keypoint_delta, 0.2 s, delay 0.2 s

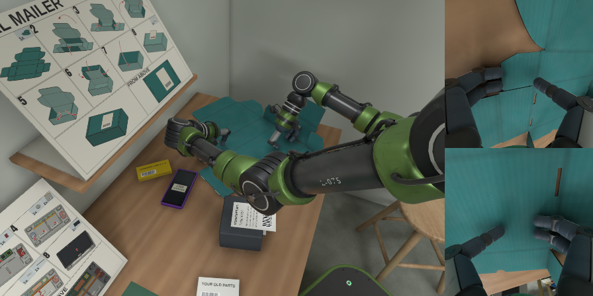R 210 736 769, 2 100 2, 78 -3 63, 42, tips 0 -30 129, 12 29 131, -12 29 131. L -31 727 730, 22 92 32, 75 -37 55, 45, tips 0 31 130, 12 -31 131, -12 -31 131. Camera 740, -1 70 71, 100 1 0

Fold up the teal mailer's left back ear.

R498510498495502493515498509t500487505i500500500m500500500 L503472502510490506519496515t500500500i500503499m500504500
